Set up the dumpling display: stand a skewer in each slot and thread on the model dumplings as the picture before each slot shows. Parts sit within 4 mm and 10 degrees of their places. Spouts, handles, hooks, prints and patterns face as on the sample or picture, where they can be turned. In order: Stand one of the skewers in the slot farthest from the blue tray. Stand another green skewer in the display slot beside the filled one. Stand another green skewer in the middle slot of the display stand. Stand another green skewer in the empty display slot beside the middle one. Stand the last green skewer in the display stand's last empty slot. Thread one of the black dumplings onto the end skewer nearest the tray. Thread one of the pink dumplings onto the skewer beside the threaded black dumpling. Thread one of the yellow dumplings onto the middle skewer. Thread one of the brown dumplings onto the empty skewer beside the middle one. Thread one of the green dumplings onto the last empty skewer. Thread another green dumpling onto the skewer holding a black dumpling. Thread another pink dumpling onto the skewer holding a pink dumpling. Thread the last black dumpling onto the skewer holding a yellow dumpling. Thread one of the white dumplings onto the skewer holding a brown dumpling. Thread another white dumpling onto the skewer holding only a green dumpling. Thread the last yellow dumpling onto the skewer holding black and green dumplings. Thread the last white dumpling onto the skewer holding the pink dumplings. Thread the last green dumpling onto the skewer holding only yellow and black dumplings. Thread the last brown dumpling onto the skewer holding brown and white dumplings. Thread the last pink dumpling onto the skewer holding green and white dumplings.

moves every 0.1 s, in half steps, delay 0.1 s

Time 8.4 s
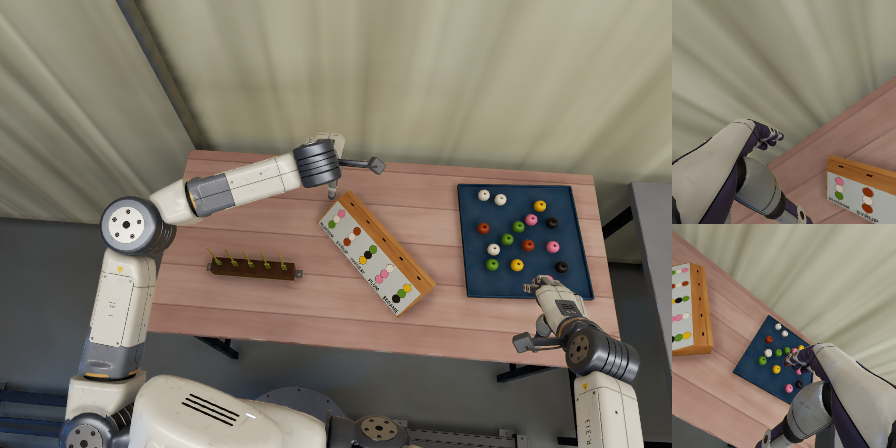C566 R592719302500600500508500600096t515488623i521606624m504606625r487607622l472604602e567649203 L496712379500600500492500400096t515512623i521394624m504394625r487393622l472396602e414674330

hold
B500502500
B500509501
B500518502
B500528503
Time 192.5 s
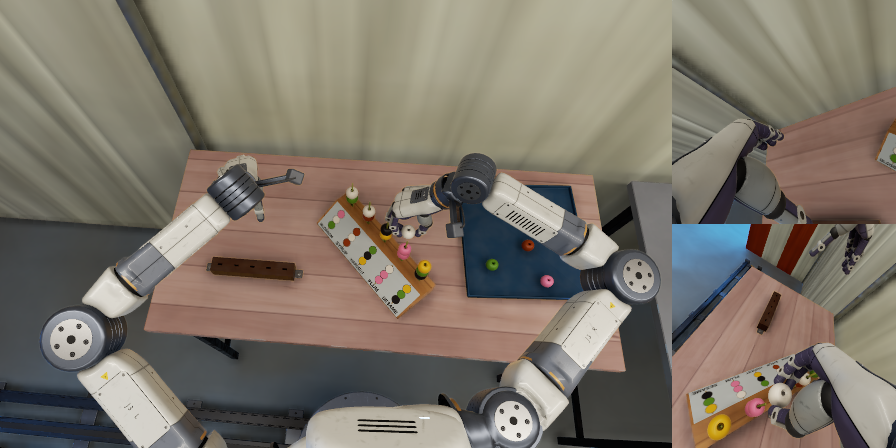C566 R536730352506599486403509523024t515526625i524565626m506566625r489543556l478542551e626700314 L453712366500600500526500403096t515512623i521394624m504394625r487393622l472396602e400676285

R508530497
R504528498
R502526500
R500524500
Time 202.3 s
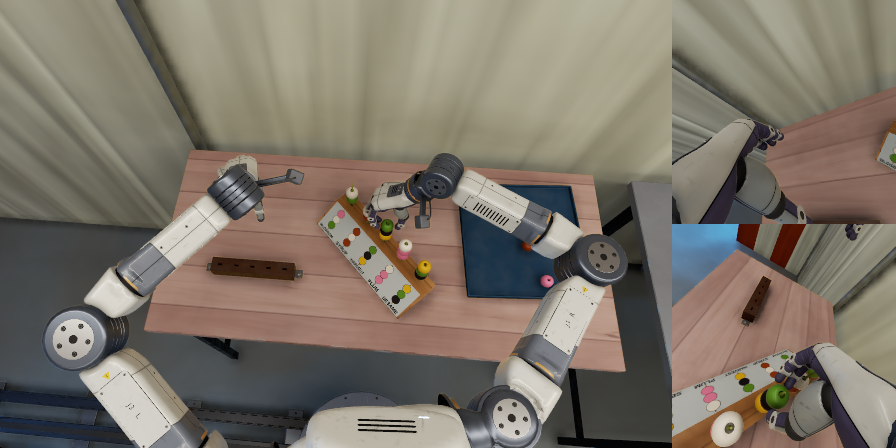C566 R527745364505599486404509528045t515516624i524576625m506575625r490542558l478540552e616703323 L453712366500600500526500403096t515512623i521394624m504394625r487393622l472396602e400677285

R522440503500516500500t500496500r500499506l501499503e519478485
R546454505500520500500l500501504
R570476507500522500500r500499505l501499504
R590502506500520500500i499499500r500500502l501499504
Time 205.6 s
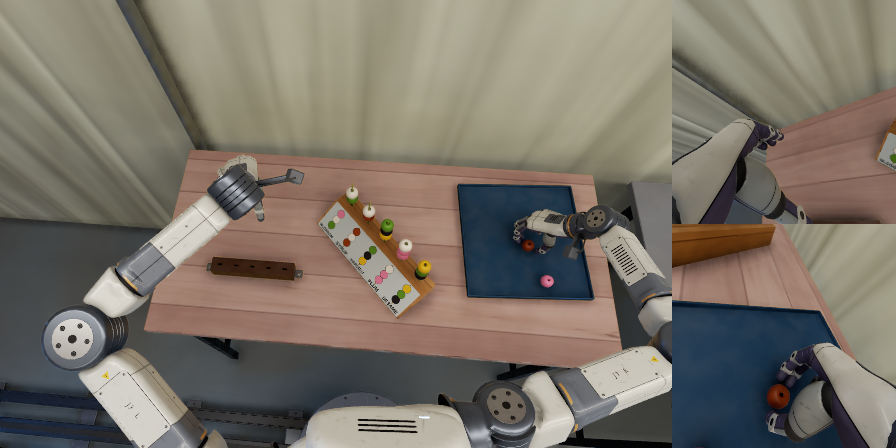C566 R624782364498599485428509569037t515520624i523572625m506572625r490541566l479539559e646704281 L453712366500600500526500403096t515512623i521394624m504394625r487393622l472396602e400677285

Rt500504500i500496500m500495500
Rt500504500i500496500m500495500
Rt500504500i500496500m500495500
Rt499505500i500496500m500495500
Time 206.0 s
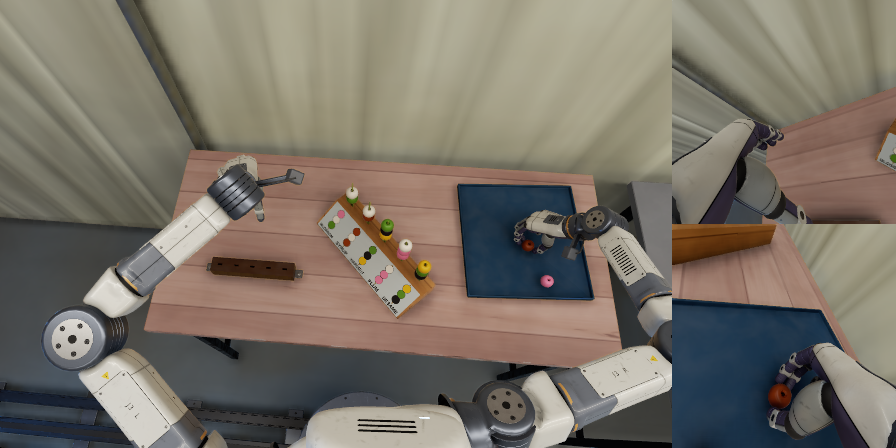C566 R624782364498599485428509569027t516524625i523567625m506566625r490541566l479539559e646704281 L453712366500600500526500403096t515512623i521394624m504394625r487393622l472396602e400677285

R500492500t499500500i500496500m500500499
R498478500500498498500t500503499i500501500m500499499
R484462503500492498500t501508498i500499499m500497498r500500499l500501499
R460452505500486500500t501510498m500496499r500500497l500500497
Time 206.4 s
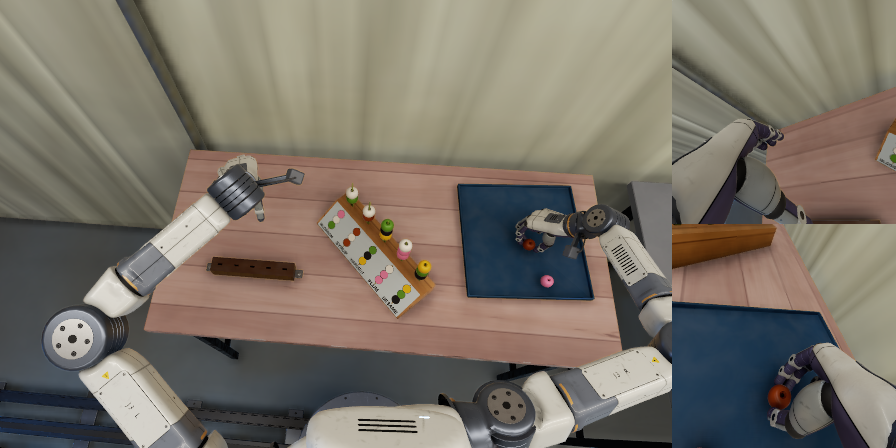C566 R623778364499599485426509567026t515525624i524566625m506565625r490541566l479539559e646703280 L453712366500600500526500403096t515512623i521394624m504394625r487393622l472396602e400677285

R431450509500482500500t501507498
R411450512500482500500t501506499i500497500r500500497l501500497
R401450513500482500500r500500497l501501498
R399452513500484500500t500506499l501501498
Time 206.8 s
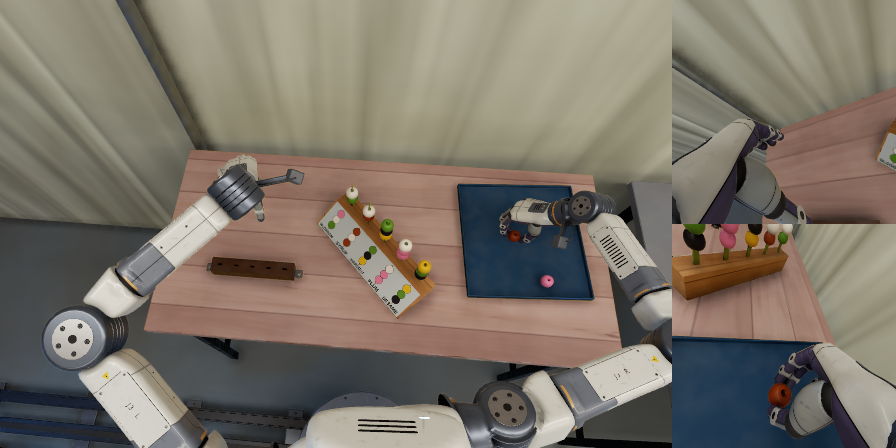C566 R606768366501599486418509557025t516526624i524566625m506565625r490540562l479539556e645704284 L453712366500600500526500403096t515512623i521394624m504394625r487393622l472396602e400677285

R397454513500486502500i499497499r500500497l500501498
R395456513498488502500m500496499
R397456513498488500500r500501498l500501498
R397456513500488500500e472502554
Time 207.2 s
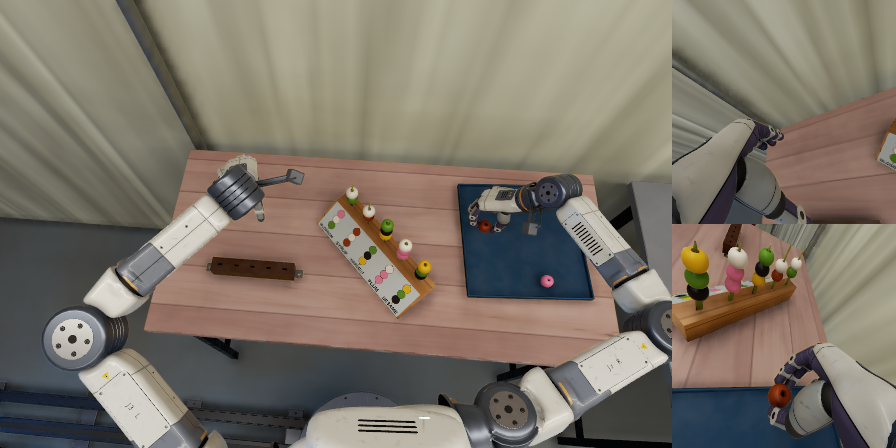C566 R584758369502599485413509549025t516526624i523566625m506565625r490541559l479540553e641706294 L453712366500600500526500403096t515512623i521394624m504394625r487393622l472396602e400677285

R395456513500488500500e466496560
R395458513500488500500r499501499
R395458513500488502500
R395458513500488502500
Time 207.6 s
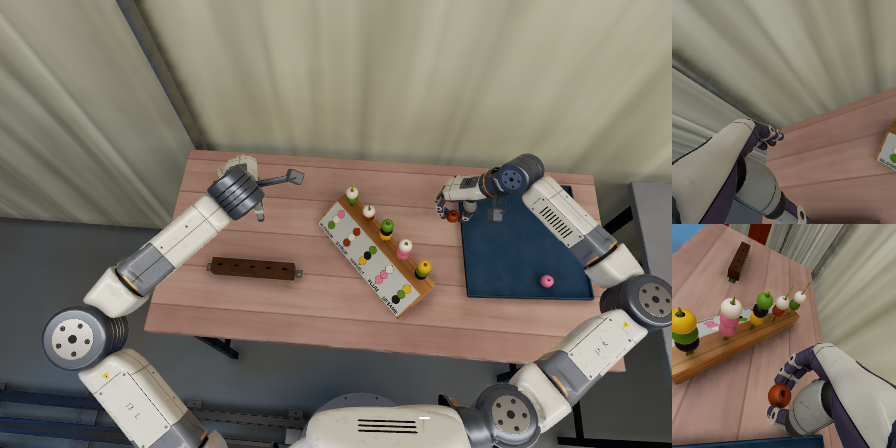C566 R562749372503599485409509541025t516526624i523566625m506565625r490542558l479541552e632706307 L453712366500600500526500403096t515512623i521394624m504394625r487393622l472396602e400677285

R395458513500488500500
R395458513500488500500
R397458513502488500500
R395456513502488500500e426482561
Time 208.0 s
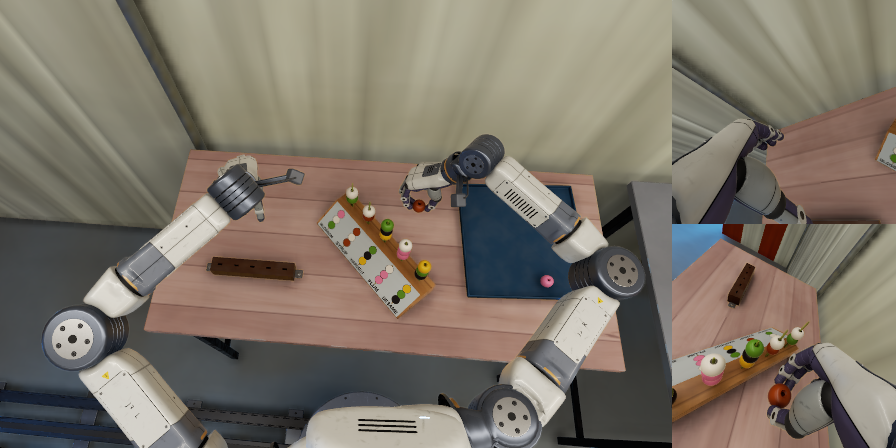C566 R540740375504599486406509532025t516526624i523566625m506565625r490542558l479541552e619705320 L453712366500600500526500403096t515512623i521394624m504394625r487393622l472396602e400677285

R399458513500488500500e424478557
R403460512500490502500e420478551
R419468509500492502500e431484539
R441476506500494500500e448486527
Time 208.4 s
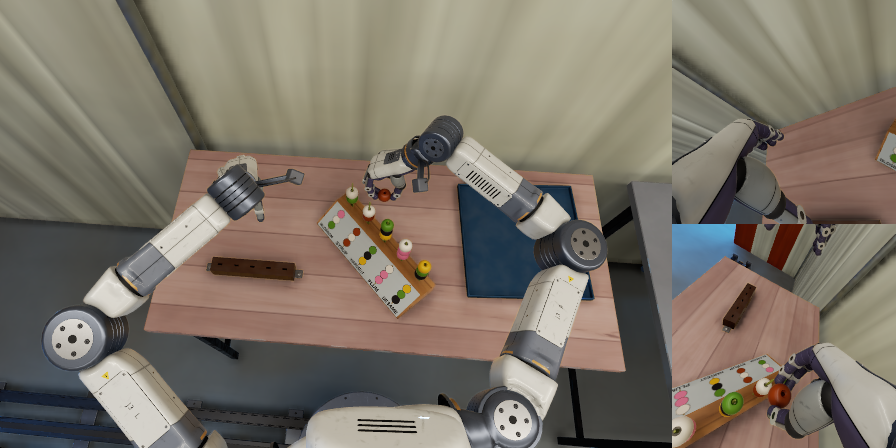C566 R520732377505599486404509525025t516526624i523566625m506565625r490542558l479541552e604700331 L453712366500600500526500403096t515512623i521394624m504394625r487393622l472396602e400677285

R466486504500496500500
hold
hold
hold
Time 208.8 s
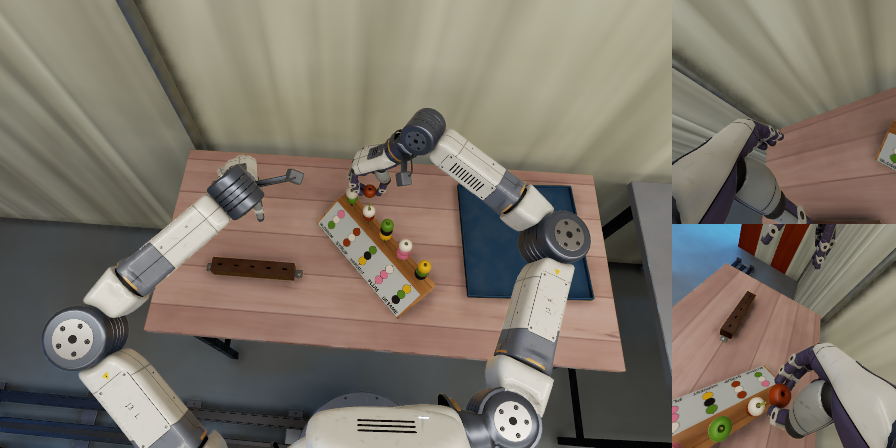C566 R516730377506599486403509523025t516526624i523566625m506565625r490542558l479541552e600699333 L453712366500600500526500403096t515512623i521394624m504394625r487393622l472396602e400677285

hold
R500512498
R502524496
R504530496
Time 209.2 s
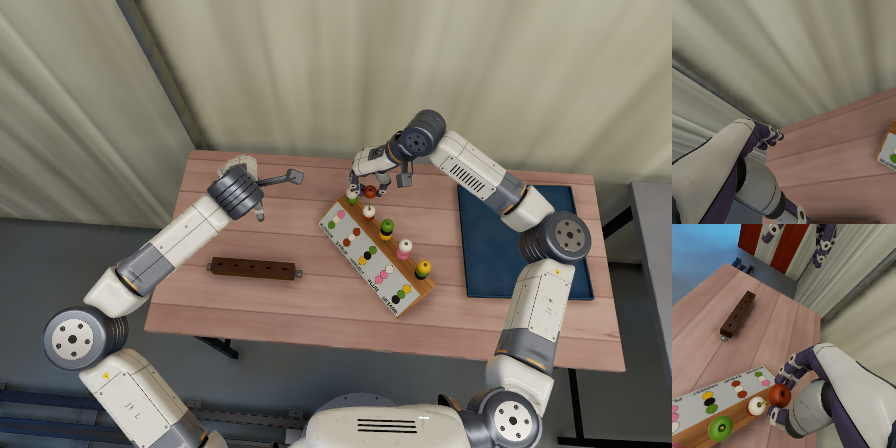C566 R516733377506599486403509524025t516526624i523566625m506565625r490542558l479541552e600701332 L453712366500600500526500403096t515512623i521394624m504394625r487393622l472396602e400677285

R504526498
R500526498
R498524500
R500526500
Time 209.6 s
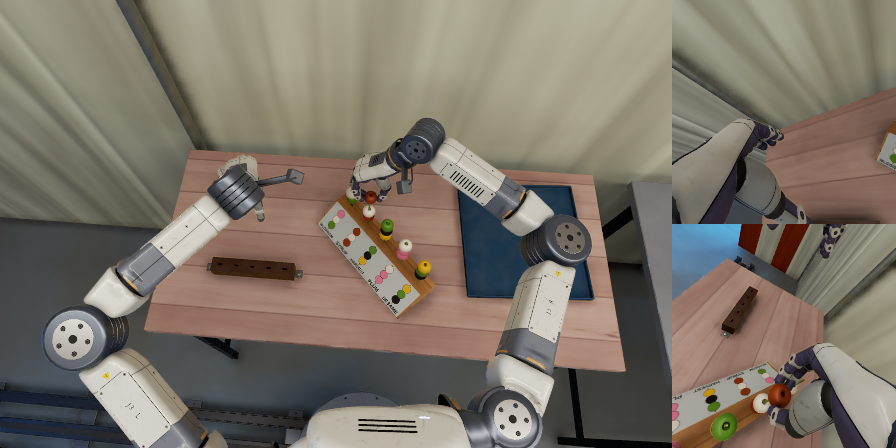C566 R516738377505599486403509524025t516526624i523566625m506565625r490542558l479541552e601703332 L453712366500600500526500403096t515512623i521394624m504394625r487393622l472396602e400677285

R502528500
R502534500
R500540500
R500538500
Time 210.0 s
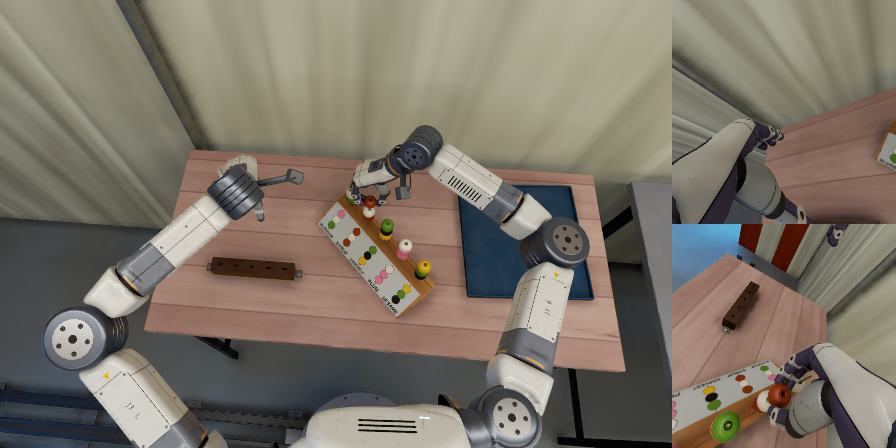C566 R516745377506599486403509523025t516526624i523566625m506565625r490542558l479541552e602707332 L453712366500600500526500403096t515512623i521394624m504394625r487393622l472396602e400677285

R500526500
R500514500
hold
hold
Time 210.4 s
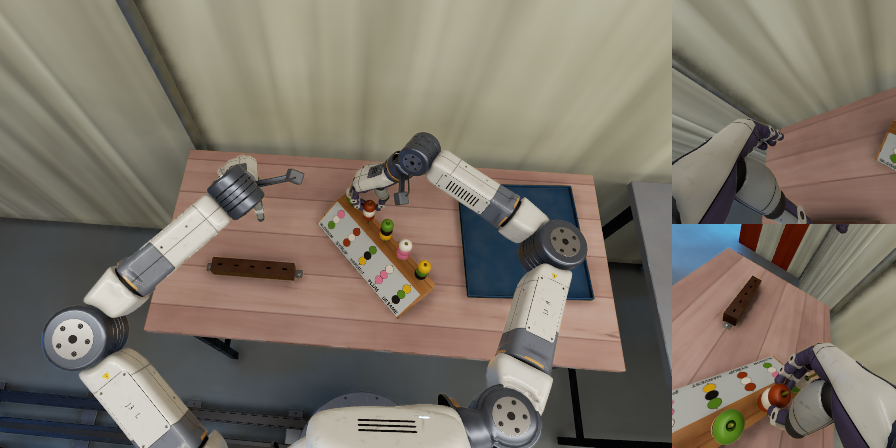C566 R516749377505599486403509524025t516526624i523566625m506565625r490542558l479541552e602708331 L453712366500600500526500403096t515512623i521394624m504394625r487393622l472396602e400677285

R500500500500502500500t500505499i500498500m500497499
R500500500500504500500t500502500i500499500m500499500
R500500500500506500500t500499500i500501500m500501500
R500498500500506500500t500497500i500503500m500503500
R500484502t500495500i500506500m500505500e504484498
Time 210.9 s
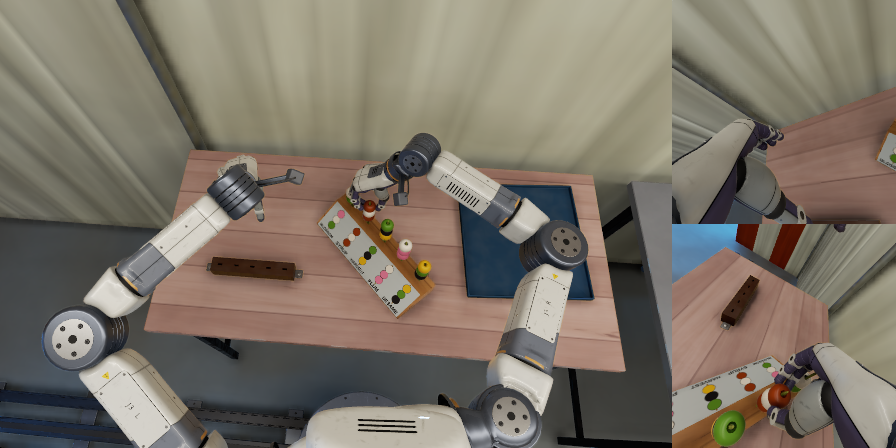C566 R516749377505599486404509526027t516524625i524567625m506566626r490542558l479541552e603708331 L453712366500600500526500403096t515512623i521394624m504394625r487393622l472396602e400677285

R502466502500504500500t500486500i500514500m500517500r500500502l500499502
R506446498500508500500t500489500m500514500r500500504
R517440493500512500500r500499504l500499505
R539450489500516500500r500500503
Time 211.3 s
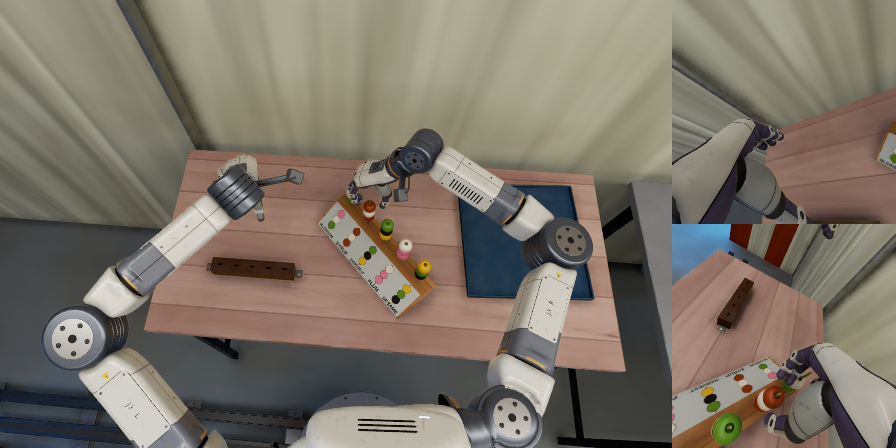C566 R517741377504599486405509531052t515513625i524580625m506580626r490542561l478540554e604703330 L453712366500600500526500403096t515512623i521394624m504394625r487393622l472396602e400677285

R561474482500516500500r500500502l501499504
R584498474500516500500r500500502
R596512468500514500500r500500502l500500502
R603522465500510500500l500500501
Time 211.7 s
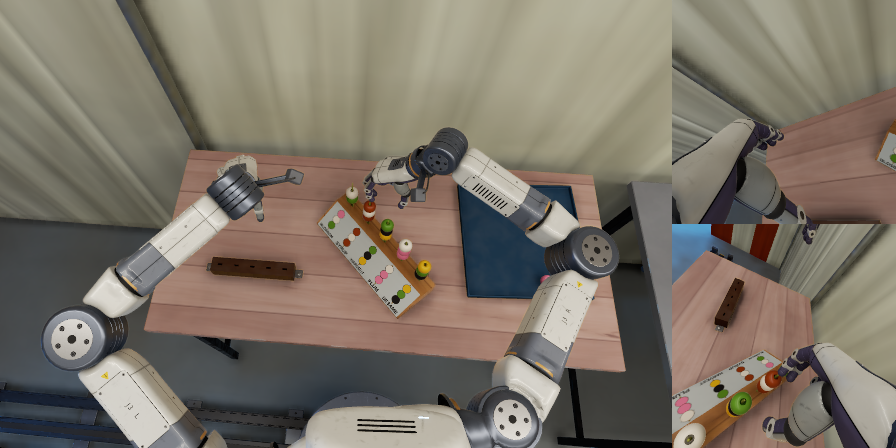C566 R531736372503599486410508542055t515512624i524581625m506581626r490541564l479539559e619703321 L453712366500600500526500403096t515512623i521394624m504394625r487393622l472396602e400677285

R603528465500508500500r500499501e579502425
R598532467498508500500r500499501
R598532467498508500500
R600534467498508500500
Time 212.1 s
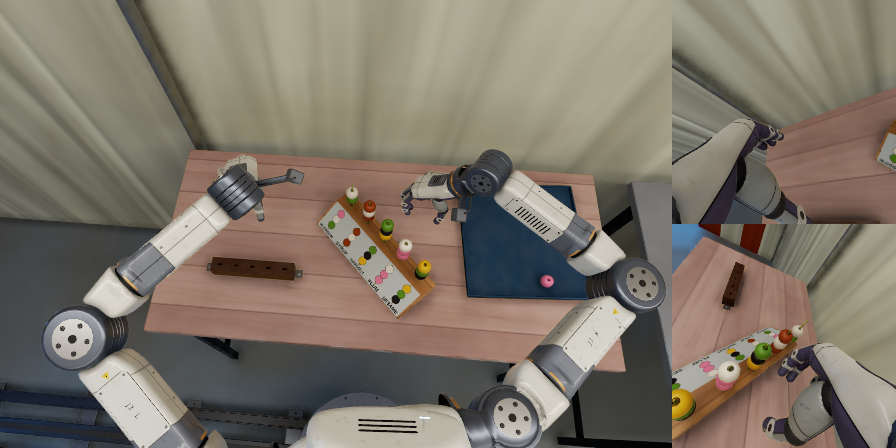C566 R552742365501599485412508548055t515512624i524581625m506581626r490541565l479539559e634704305 L453712366500600500526500403096t515512623i521394624m504394625r487393622l472396602e400677285

R600534467500506498500
R600536467500506500500
R598536467500506500500
R598538467500506500500
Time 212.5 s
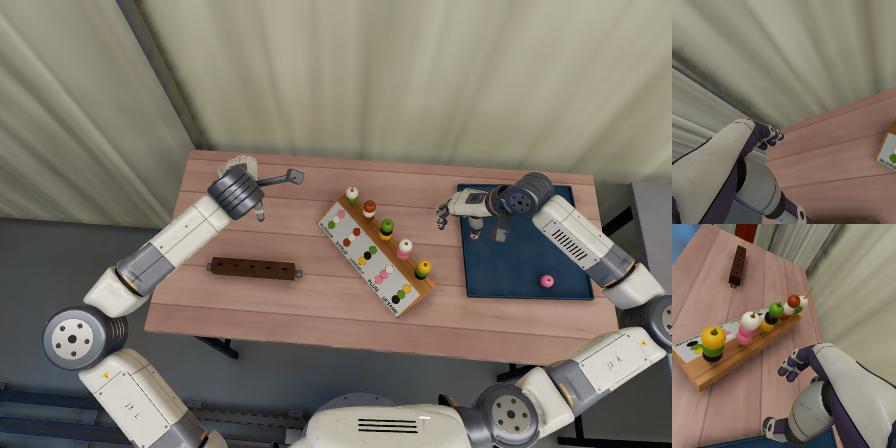C566 R573749358501599485415508552055t515512624i524581625m506581626r490540566l479539559e644703287 L453712366500600500526500403096t515512623i521394624m504394625r487393622l472396602e400677285

R598538469498506498500
R598538469498506500500
R598540469500504500500
R600540469500504500500e514490435
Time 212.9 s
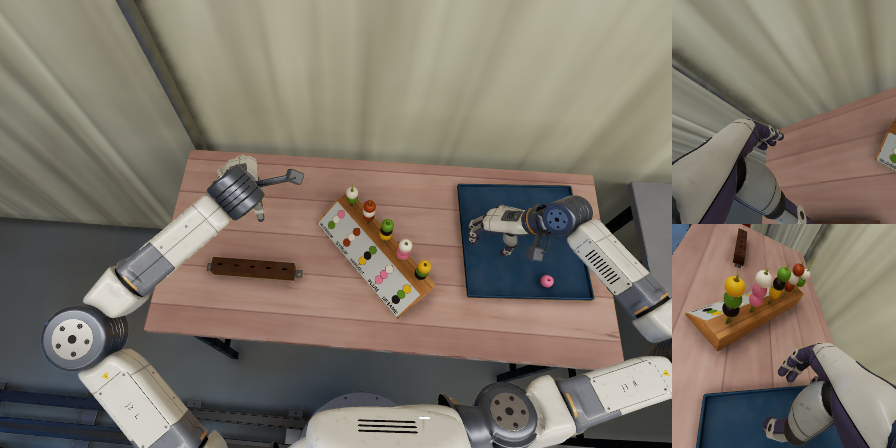C566 R594757351500599485417508556055t515512624i524581625m506581626r490540566l479539559e648699272 L453712366500600500526500403096t515512623i521394624m504394625r487393622l472396602e400677285

R598540469500506498500
R598538471
R596540468500504500500
R592538470500504500500
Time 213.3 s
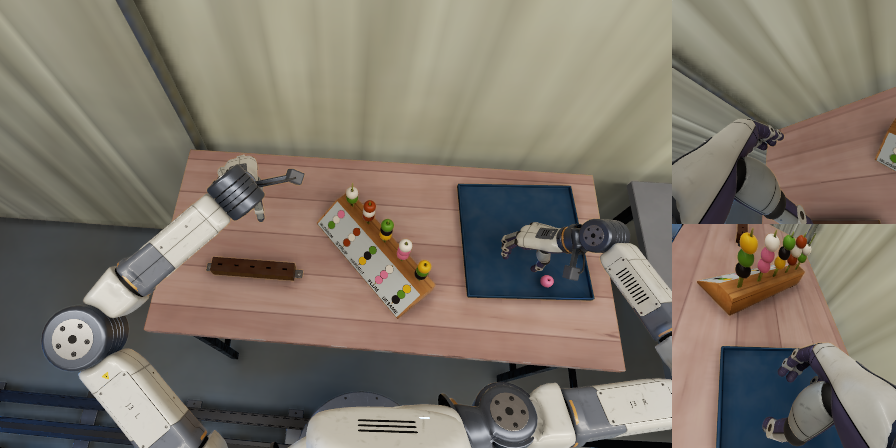C566 R615766344500599485419509558055t515512624i524581625m506581626r490540566l479539559e650698261 L453712366500600500526500403096t515512623i521394624m504394625r487393622l472396602e400677285

R584536474500504500500
R563526480
R543518487498502500500
R522508493
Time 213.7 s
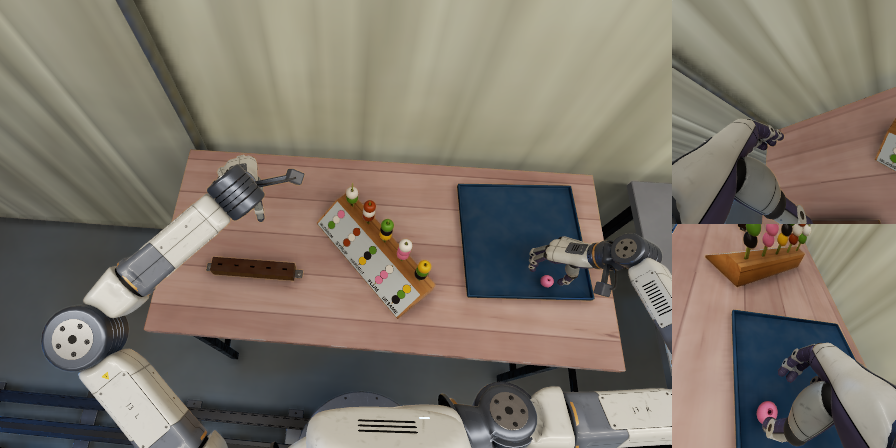C566 R630772339499599486420508560055t515512624i524581625m506581626r490540566l479539559e650697258 L453712366500600500526500403096t515512623i521394624m504394625r487393622l472396602e400677285

R506504498500502498500
R500500500
hold
R500502500t500505500i500495500m500495500
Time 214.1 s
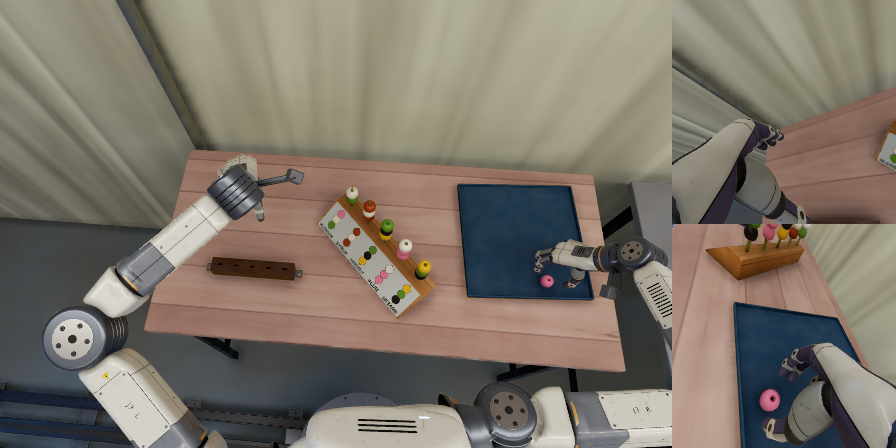C566 R632773339500599485421509561055t515512624i524581625m506581626r490540566l479539559e650697257 L453712366500600500526500403096t515512623i521394624m504394625r487393622l472396602e400677285

R500512500
R500522500i500495500m500495500
R498530500t499504500i500495500m500494500
R498536502t499504500i500495500m500494500
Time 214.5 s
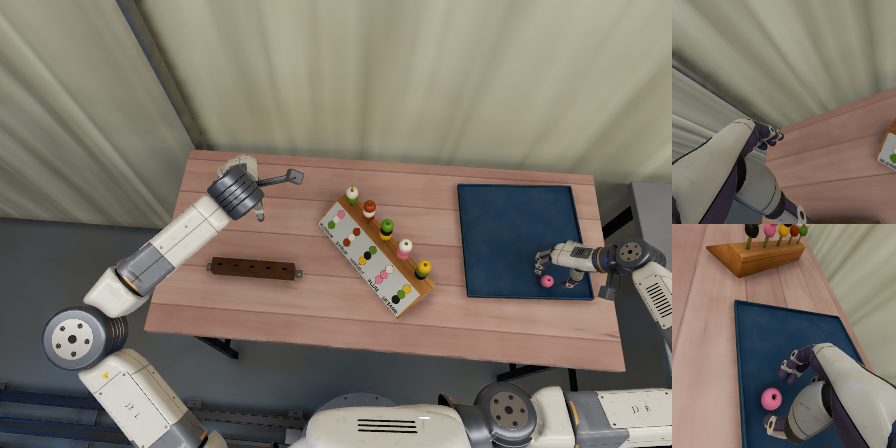C566 R632776339500599485421509561045t516516624i524576625m506576626r490540566l479539559e650697259 L453712366500600500526500403096t515512623i521394624m504394625r487393622l472396602e400677285

R498534502t500504500i500495500m500494500
R500526502t500504500i500496500m500494500
R500514500t500504500i500495500m500494500
Rt500505500i500496500m500494500
